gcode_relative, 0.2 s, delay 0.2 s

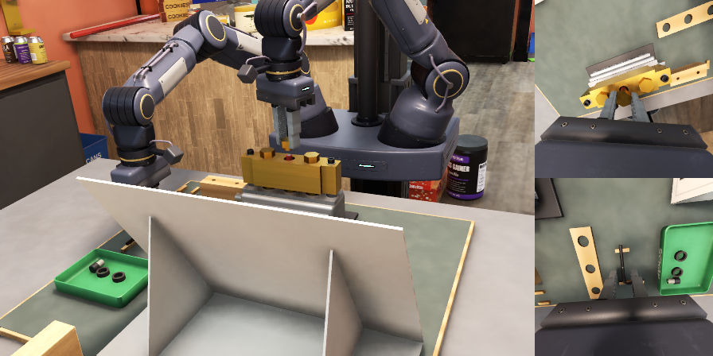R 670 -212 69, 0 1 -100, 100 1 0, 24. L 503 7 191, 0 0 -100, -41 -91 0, 25. Base. Camera 1363 422 542, -80 -43 -41, -44 89 -8

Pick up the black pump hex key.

T1 G91 G1 X-0.4 Y0.2 Z-12.9
T2 G91 G1 X-0.5 Y0.5 Z-7.6 A-0.2 B-0.1 C0.5 S0.0
